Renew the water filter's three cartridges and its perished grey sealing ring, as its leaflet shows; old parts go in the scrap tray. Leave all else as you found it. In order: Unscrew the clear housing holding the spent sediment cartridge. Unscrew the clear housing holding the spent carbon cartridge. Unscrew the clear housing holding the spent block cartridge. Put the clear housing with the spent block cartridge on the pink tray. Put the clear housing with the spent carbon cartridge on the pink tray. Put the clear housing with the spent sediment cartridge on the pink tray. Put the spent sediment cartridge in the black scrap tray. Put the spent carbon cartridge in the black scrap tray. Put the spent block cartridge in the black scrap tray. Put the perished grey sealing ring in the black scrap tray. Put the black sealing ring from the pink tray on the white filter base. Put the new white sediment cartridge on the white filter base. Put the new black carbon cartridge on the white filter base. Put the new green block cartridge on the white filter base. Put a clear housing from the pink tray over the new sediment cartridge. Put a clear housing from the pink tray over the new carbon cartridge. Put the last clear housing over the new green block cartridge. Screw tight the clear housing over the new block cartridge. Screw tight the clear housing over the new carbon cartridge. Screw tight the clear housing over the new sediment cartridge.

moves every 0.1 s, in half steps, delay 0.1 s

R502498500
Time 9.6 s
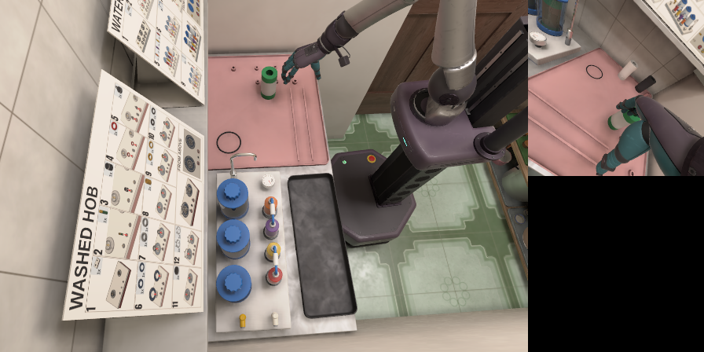C567 R538729439500600500401500485096t515488623i521606624m504606625r487607622l472604602e594603411

Rt507504501i500503499m500501500
Rt537526501i501509496m500509499r500504499
R502500500t558557487i503525486m500522495r499513495l497504497
Rt551582467i505530479m500539482r497528485l494509493
Rt511589453i505530475m500536479r495531480l490516486
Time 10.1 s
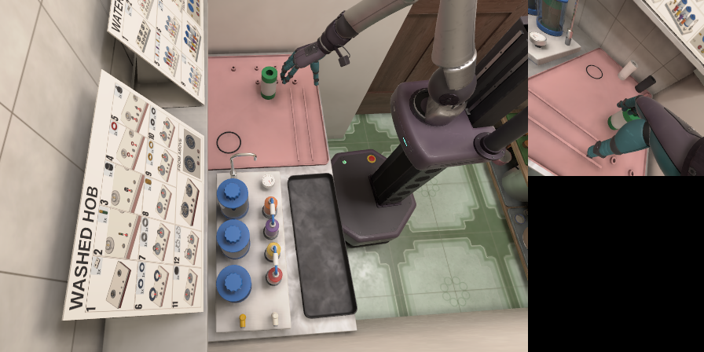C567 R538729439500600500401500485090t551511624i522615620m504616624r487611620l471605602e594603410

Rt486563463i503516485m501520487l491516485
Ri501505495m501507493r498509492l494508492
Rt487510496i501502498m500499501
Rt493498506i501493507m500470518r501487510l499499500
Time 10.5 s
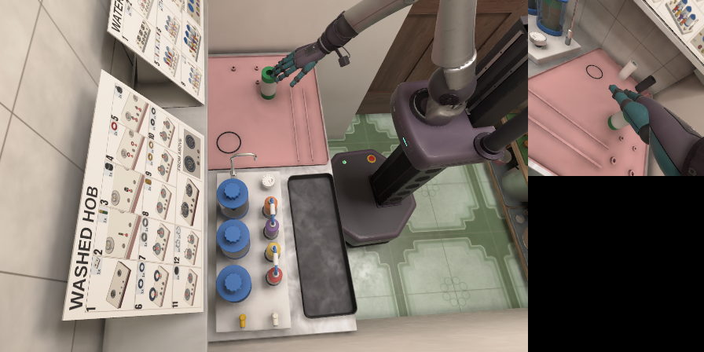C567 R538729439500600500401500485031t564599577i526641601m504650606r483642601l462619590e594603411

Rt491489513i502482514m500415513r503444521l502475513
Rt484483516i502475518m501395471r506403494l511435504
Rt478482512i502484511m501424444r507412454l516423471
Rt482487507i501489506r503452439l511449452
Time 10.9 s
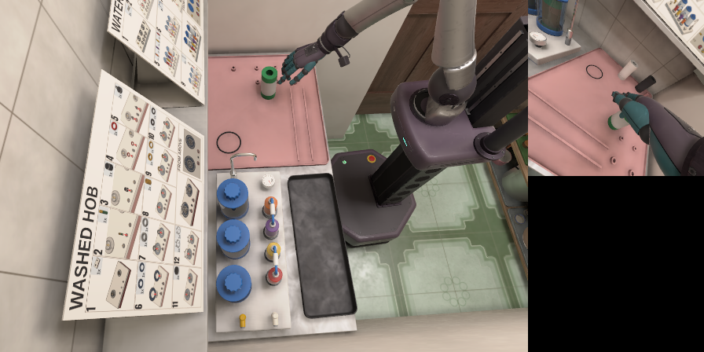C567 R538729439500600500401500485000t547588591i529620617m505550603r489562613l470570605e594603411

Rt490493502i500494503r501491460l507483461
Rt497497500m500500493l503500486
Rt500498500i500497501m500501494r500501496l501501495
R501496480500500502500t500499500l501501496
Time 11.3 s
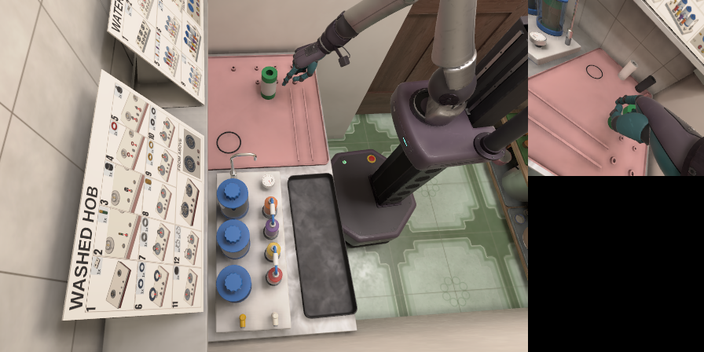C567 R538729439500600500401500485000t533579595i529612621m505539568r490537560l478536559e594603411

R496492450500500504500t500499500i500499500
R492488414500502506500i500499500
R489484389500502508500l500500499
R489482375498502510500
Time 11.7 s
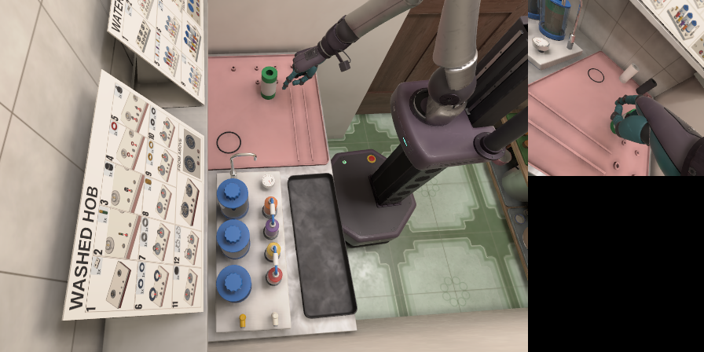C567 R537728430498600500401498486000t533578595i529610621m505540564r490538559l478537555e598600406

R489482371498502510500
R489482369498502510500
R489482369500502510500
R489482369500502510500
